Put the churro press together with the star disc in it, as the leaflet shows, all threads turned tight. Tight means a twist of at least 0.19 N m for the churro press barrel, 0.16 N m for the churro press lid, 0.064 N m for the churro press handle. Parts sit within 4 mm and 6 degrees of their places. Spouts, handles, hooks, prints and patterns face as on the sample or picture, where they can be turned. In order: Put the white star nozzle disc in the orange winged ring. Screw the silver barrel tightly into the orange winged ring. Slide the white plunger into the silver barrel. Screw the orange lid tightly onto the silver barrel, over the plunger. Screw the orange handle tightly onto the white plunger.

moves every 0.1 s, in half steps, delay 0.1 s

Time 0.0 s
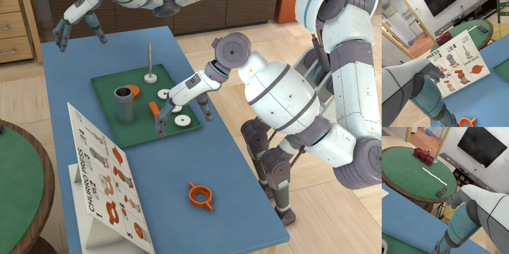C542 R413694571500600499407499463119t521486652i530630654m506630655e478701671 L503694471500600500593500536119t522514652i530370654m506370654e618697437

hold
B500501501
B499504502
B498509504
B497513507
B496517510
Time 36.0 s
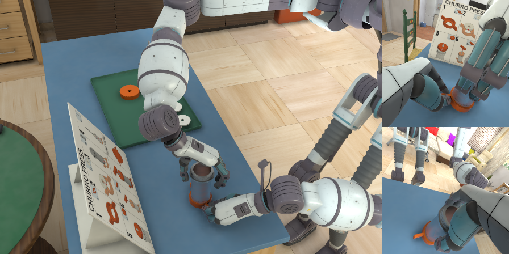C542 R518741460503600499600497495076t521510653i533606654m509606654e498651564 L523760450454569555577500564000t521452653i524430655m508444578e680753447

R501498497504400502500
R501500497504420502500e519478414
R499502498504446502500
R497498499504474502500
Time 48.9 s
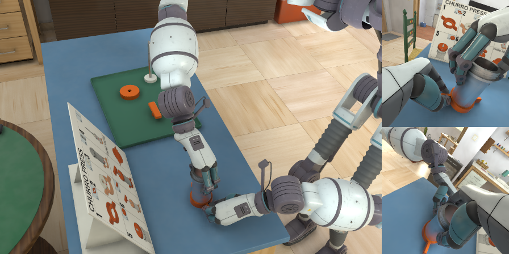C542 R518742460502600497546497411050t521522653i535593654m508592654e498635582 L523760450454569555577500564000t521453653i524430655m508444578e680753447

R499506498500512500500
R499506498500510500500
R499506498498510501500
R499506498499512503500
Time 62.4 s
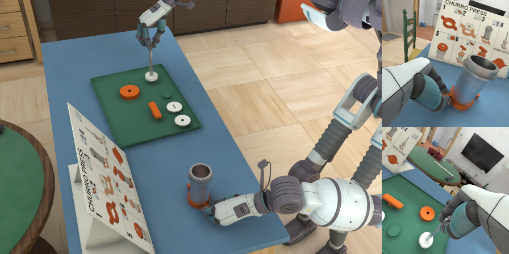C542 R469716608491600496412490454000t520547653i535566655m509566654e589659691 L523760450454569555577500564000t522453653i524430654m508444578e680753447

R530464401500498500500t502511497m499496498e458494488
R532468400e451494484
R534470399499498498500i498492497e446488483
R535472398e438484478
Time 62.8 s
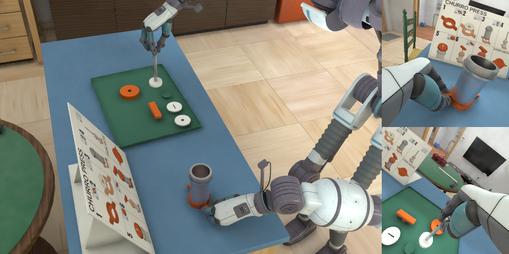C542 R475709587491600496412490453000t520547653i534566655m509566653e581658688 L523760450454569555577500564000t522453653i524430654m508444578e680753447

R534472396500496500500e436484477
R532474396e427480471
R533476397e421474465
R534474396499498498500e417472458
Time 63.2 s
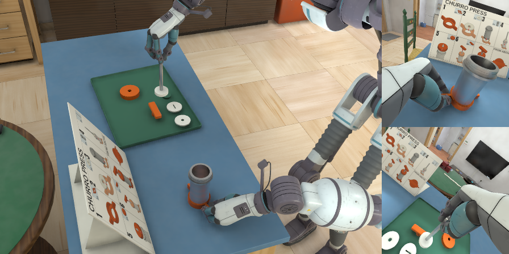C542 R482704565491600496413490451000t520547653i534565655m509566653e567654683 L523760450454569555577500564000t522453653i524430654m508444578e680753447

R534474396
R534476396500498500500
R534478396
R534478396498498501500
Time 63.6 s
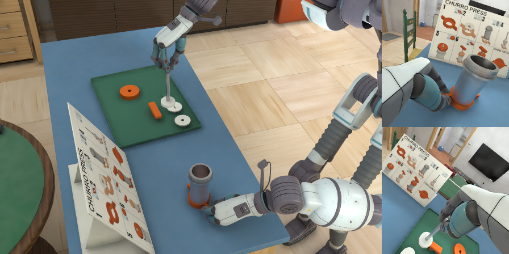C542 R489698543492600496414491450000t520547653i534565655m509566653e548647673 L523760450454569555577500564000t522453653i524430654m508444578e680753447

R534478396498496501500
R534476396
R534478396500498500500
R534480396e421448393 Le500502500
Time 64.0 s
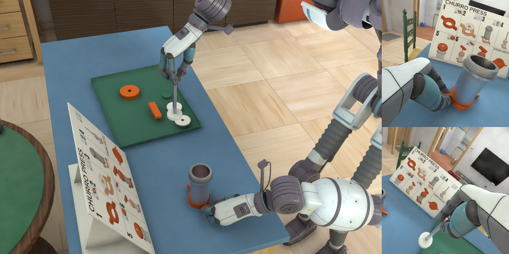C542 R497694521491599495415490449000t520547653i534565655m509566653e529637657 L523760450454569555577500564000t522453653i524430654m508444578e680753447

R534478396500498500500e429446386
R534478396t503511497e437448384
R536480395500498500500
R534480396500498500500
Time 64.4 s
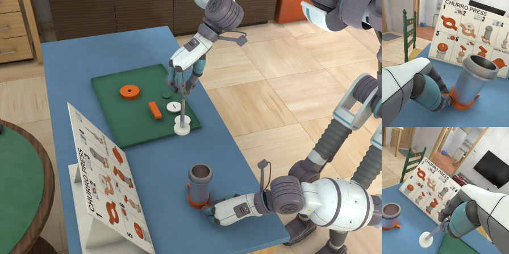C542 R504690499491600495415490448000t520548653i534565655m509566653e513626633 L523760450454569555577500564000t522453653i524430654m508444578e680753447

R534482396e460460380
R534484396498498501500e468466378
R536484395498496501500e475472378
R534490404e483474387
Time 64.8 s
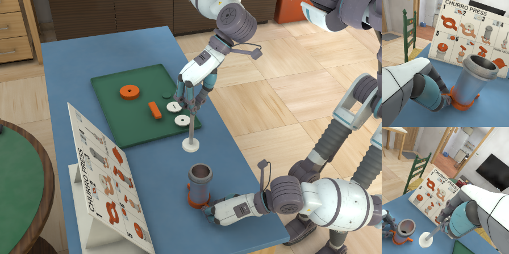C542 R511686477491600495416490447000t520548653i535565655m509566653e504618607 L523760450454569555577500564000t522453653i524430654m508444578e680753447

R529498416
R520506439500498500500
R512508461
R504508484
